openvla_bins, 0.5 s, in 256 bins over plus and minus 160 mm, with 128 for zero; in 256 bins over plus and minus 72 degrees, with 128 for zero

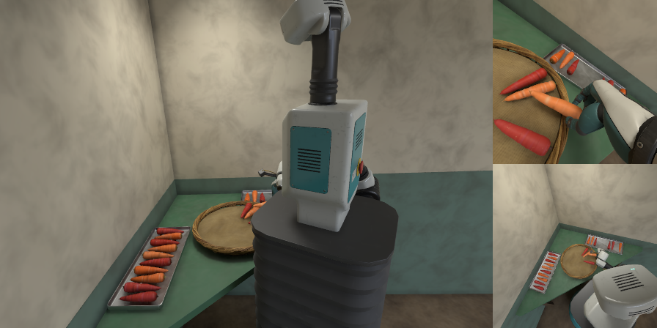R 134 182 1284, -9 95 28, -2 -29 96, 14, tips 15 27 124, 16 67 125, 7 45 62, -10 43 55, -22 42 51. Base. Camera 717, -5 -94 -34

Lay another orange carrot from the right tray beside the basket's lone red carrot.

107 144 114 127 108 120 0 129 128 128 128 128 128 128 128 128 128 128 128 128 128 128 128 128 128
